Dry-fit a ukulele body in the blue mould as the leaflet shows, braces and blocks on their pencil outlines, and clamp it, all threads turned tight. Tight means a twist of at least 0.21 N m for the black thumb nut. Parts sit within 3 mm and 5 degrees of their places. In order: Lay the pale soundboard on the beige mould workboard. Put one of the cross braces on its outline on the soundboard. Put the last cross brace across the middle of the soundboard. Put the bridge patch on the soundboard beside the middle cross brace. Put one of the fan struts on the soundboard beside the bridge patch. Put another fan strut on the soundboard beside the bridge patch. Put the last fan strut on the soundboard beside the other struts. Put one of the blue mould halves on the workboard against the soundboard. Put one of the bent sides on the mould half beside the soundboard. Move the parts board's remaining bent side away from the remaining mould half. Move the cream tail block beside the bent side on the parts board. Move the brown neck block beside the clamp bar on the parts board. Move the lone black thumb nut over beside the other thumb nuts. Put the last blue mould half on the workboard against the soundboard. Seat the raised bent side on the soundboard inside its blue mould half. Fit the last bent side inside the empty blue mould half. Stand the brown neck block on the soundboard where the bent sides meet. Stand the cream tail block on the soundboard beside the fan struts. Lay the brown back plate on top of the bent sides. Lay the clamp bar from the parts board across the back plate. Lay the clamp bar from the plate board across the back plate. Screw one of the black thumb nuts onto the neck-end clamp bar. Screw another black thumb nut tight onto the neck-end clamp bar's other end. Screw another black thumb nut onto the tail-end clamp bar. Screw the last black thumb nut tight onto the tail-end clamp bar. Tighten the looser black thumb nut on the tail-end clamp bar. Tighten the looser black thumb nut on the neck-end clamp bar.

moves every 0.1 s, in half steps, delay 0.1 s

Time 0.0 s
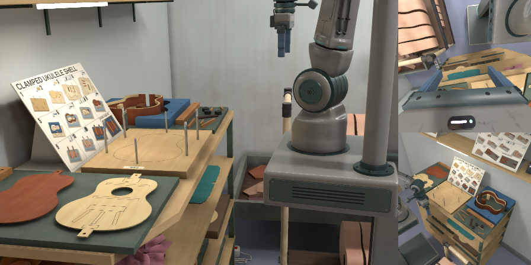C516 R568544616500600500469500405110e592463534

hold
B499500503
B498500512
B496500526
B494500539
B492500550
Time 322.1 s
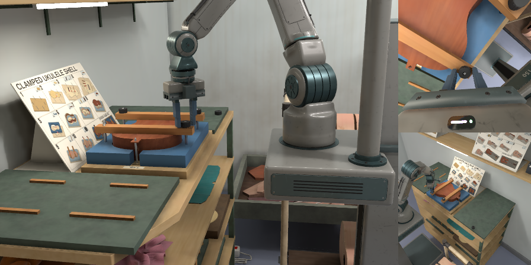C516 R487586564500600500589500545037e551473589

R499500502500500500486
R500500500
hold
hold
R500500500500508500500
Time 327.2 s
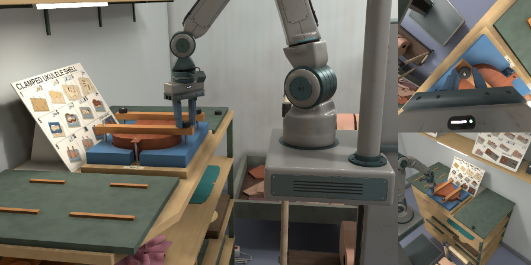C516 R487586564499600500434500425036e550466565

R500500500501398498500
R500500500500400500500e501502522
R502498501500400500500
R502500501500400500500
R500500500500400500500
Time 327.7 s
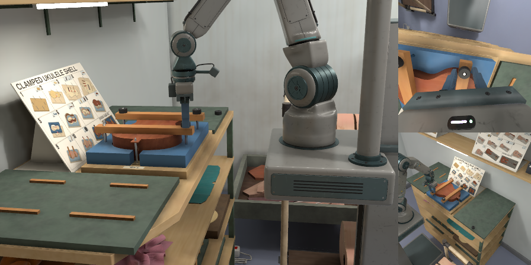C516 R487586564499600500524500403036e550466569

R498500499501400498500
R499500502501400498500e501508531
R500500500500400500500
R500500500500400500500
R500500500500398500500e500510539
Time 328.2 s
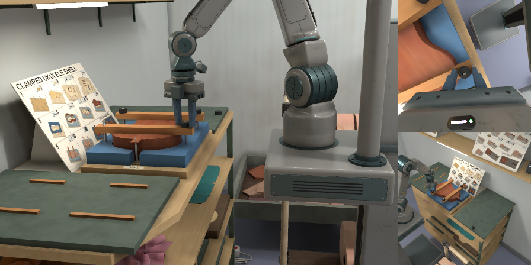C516 R487586564500600500593500464036e550468577

R499500502500398500500
R501500503500400500500
R501500498500408500500e500520551
R501500498500442500500
hold
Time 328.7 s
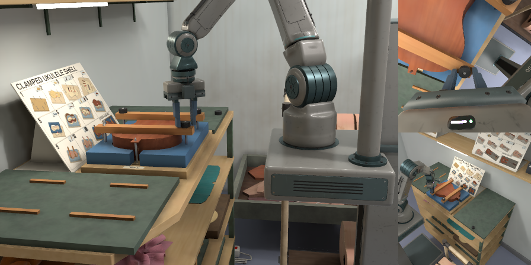C516 R487586564500600500590500544036e551472589

R500500500
hold
R499500502500500500486
hold
hold
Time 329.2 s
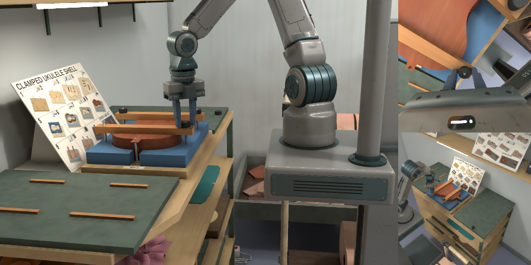C516 R487586564500600500589500546027e551473589

hold
R501500498500508500500
R501500498500544500500
R501500498500580500500
R500500500500598500500
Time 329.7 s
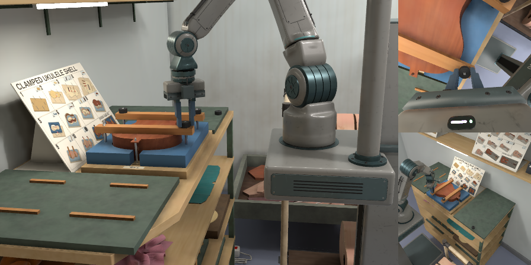C516 R487586564500600500599500515027e551470584

R500500500500600500500
R500500500500600500500
R500500500500600500500
R500500500500600500500
R501500498500600500500
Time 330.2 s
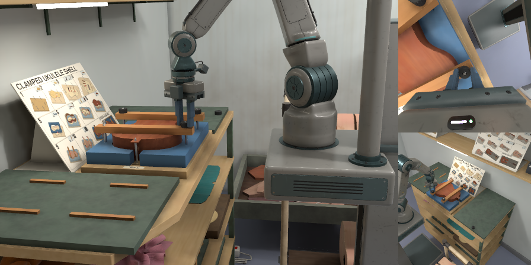C516 R487586564500600500569500428026e550467573

R501500498500602500500e500496479
R501500498500602500500
R501500498500600500500
R501500498500600500500
R501500498500600500500
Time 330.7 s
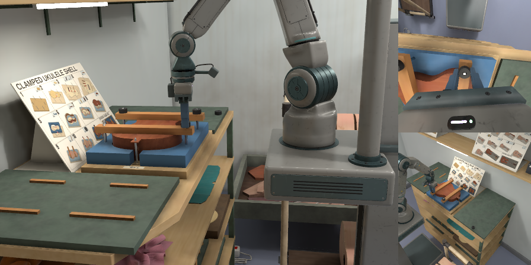C516 R487586564500600500481500402026e550466567

R501498498500600500500
R501498498500600500500
R501498498500600500500
R501498498500600500500
R501498498500600500500
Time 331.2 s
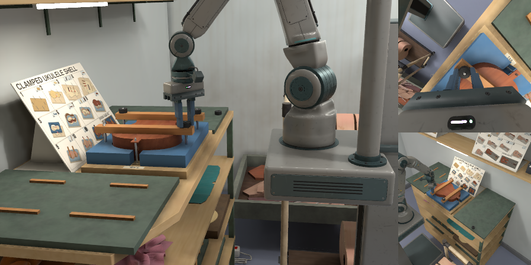C516 R487586564500600500409500459026e549466563

R501498498500600500500
R501498498500600500500e500498496
R501498498500602500500
R501498498499602502500
R501498498499600502500
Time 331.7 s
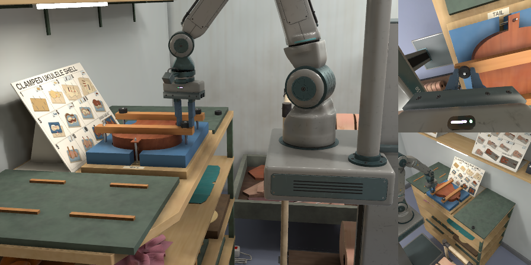C516 R487586564500600500414500552026e549465560

R501498498500600500500
R501498498500600500500
R501498498500594500510
R501498498500558500500
R500498500500520500500
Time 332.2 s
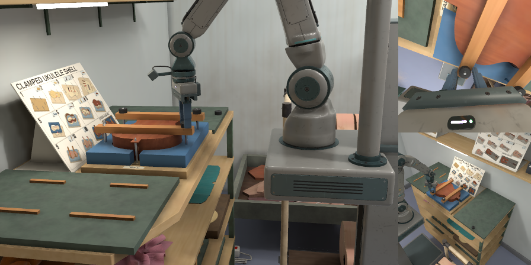C516 R487586564500600500479500598036e549465558

hold
hold
hold
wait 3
R501482503500498500500
R501466510500494500500
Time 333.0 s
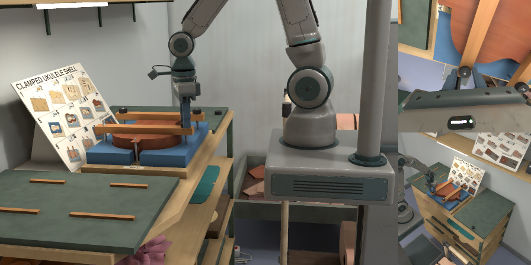C516 R487585564500600500480500598036e550465558

R507468532500478500500
R513480558500462500500
R516492581500446500500
R521496595500436500505
R522498601500430500500
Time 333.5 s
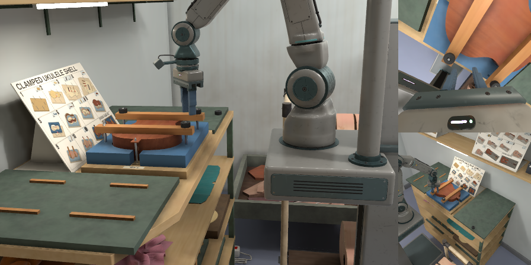C516 R491580581499600500444500583042e555464560

R521498603500430500500
R521498603500430500500
R521498603503430499500e497506542
R521498603502430501500e497508545
R521500603500430500500e495512548
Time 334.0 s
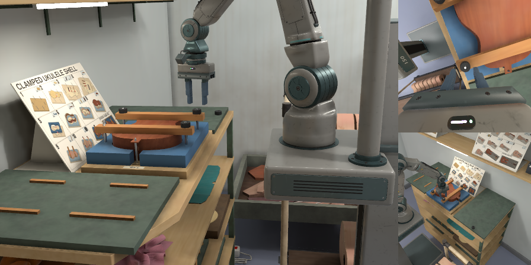C516 R497579609499600500405499530041e554465570

R520504602500430500500
R521510603500430500500
R522518601503430499500
R522524598503430499500
R518528596500432500500
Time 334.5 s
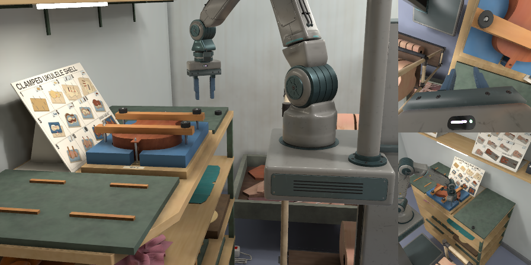C516 R503583637500600500406500465041e552471587

R520534597500434500500
R521538595502436501500
R519538594502434501500e513544577
R519538594502434501500e518550580
R521538595502436501500
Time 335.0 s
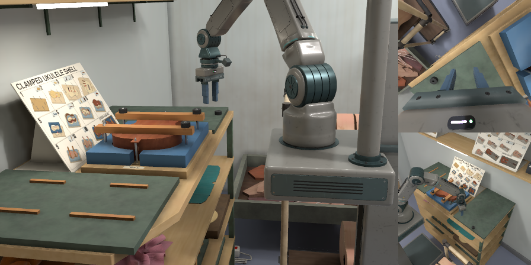C516 R509593663500600500445500417041e555483608

R521538595502436501500
R519538594500436500500
R520536590501438498500
R517532582503444499500
R512524560502458501500
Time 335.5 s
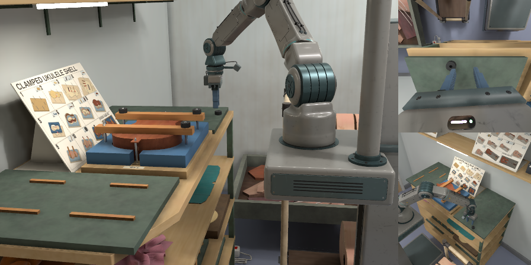C516 R515603688501600500500500400041e559500626

R507516539502472501500
R503508518502486501500
hold
hold
R500510500500504500500
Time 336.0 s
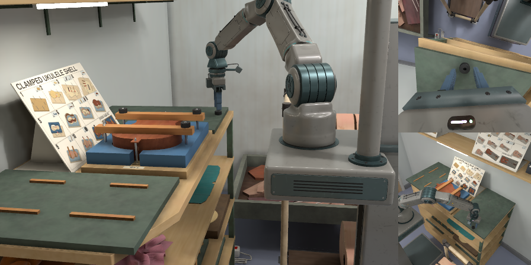C516 R516605693500600500513500401041e560504630

R500522500500508500500
R500526500500508500500
R500524500
R500514500
hold
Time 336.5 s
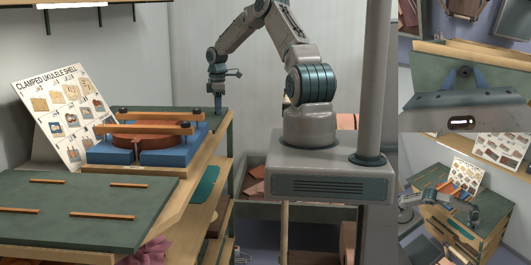C516 R516611693500600500509500400041e559507631

hold
R501500498500500500460
R500500500500500500460
R500500500500500500474
hold
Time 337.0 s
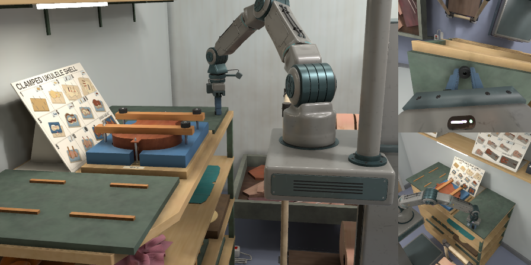C516 R516611693500600500509500400026e559507631

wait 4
R494482494500496500500
R487464483500490500500
R470458460500476500500
R453462438500460500500
R442466425501452498500e493466473
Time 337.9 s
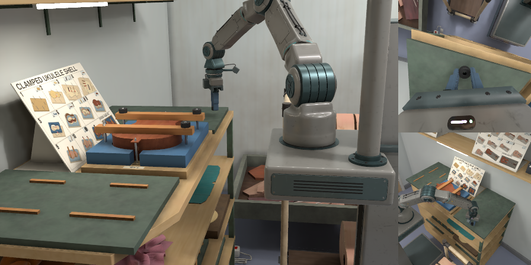C516 R510603685500600500526500404026e558500626

R439466418500450500500e491468472
R439466418498448499500e487470471
R436466419498448499500
R436466419500448500500
R439466418500448500500
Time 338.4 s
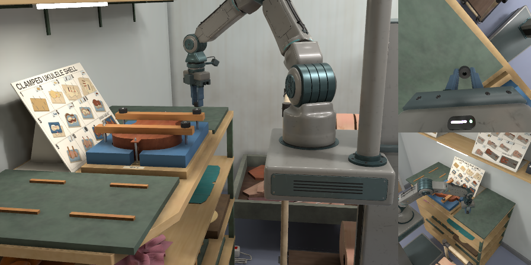C516 R492594663501600501569500428026e554492618

R438466416499448502500
R437470417499448502500
R437472417500448500500
R437474417498448499500
R435476416498448499500
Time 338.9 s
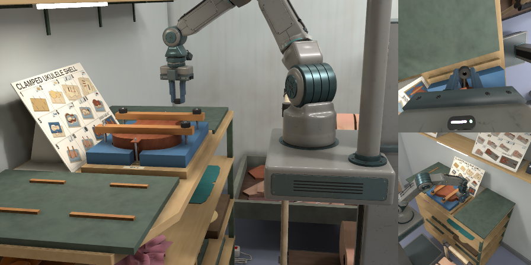C516 R475585641500600500595500470026e548488612

R435478416500448500500e471504490
R435480416500446500500
R435482416500446500500
R435486416499446502500
R436488415499446502500
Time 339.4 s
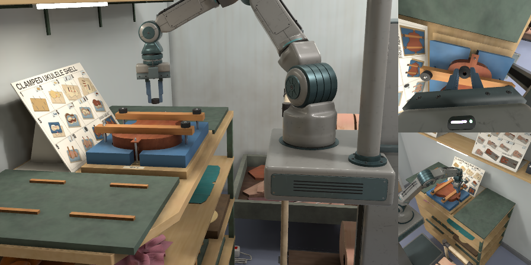C516 R457580618500600500598500521026e538490609

R435490414500446500500
R435492414500446500500
R434490415500446500500
R435490416500446500500
R435492414499446502500e439534478
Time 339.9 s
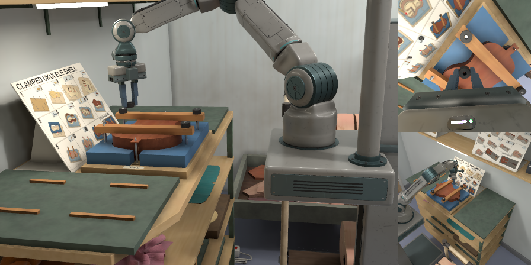C516 R438578594500600500574499567026e522496604

R437492417499448502500e440536477
R446498429502456501500e446532473
R459506444502466501500
R475518467499480502500
R489526487499492502500
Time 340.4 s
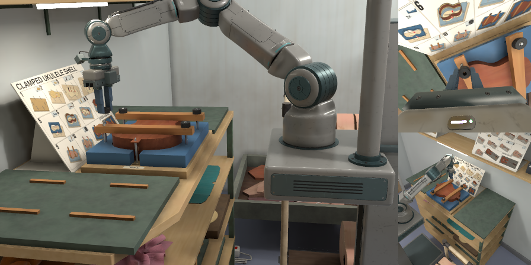C516 R425579577500600501545500589026e509504598

R498520499
R500506500500500500500
R500500500
hold
hold
R500506500
